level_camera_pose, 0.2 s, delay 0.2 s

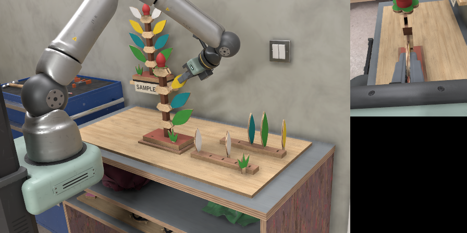R 0 324 1289, -63 56 54, 65 0 76, 4. Base. Camera 593, -3 33 94, 100 8 0
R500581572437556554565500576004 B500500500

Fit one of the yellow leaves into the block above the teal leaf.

R498583574437557553565500576000
